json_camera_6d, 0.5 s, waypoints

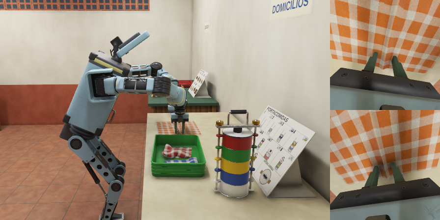R 95 140 1706, 0 97 25, 100 -1 6, 35. L 78 84 1922, 0 97 25, -100 2 -6, 41. Base. Camera 580, 0 -97 -25
{"right": {"position": [0.095, 0.140, 1.706], "rotation": [-0.063, -0.252, 0.966, 0.998, -0.012, 0.062], "gripper": 0.035}, "left": {"position": [0.078, 0.084, 1.922], "rotation": [0.061, 0.253, -0.966, -0.998, 0.018, -0.058], "gripper": 0.041}, "base": [0.000, 0.000, 0.000]}

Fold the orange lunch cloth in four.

{"right": {"position": [0.094, 0.142, 1.706], "rotation": [-0.063, -0.252, 0.966, 0.998, -0.020, 0.060], "gripper": 0.027}, "left": {"position": [0.078, 0.085, 1.923], "rotation": [0.060, 0.252, -0.966, -0.998, 0.021, -0.057], "gripper": 0.028}, "base": [0.000, 0.000, 0.000]}
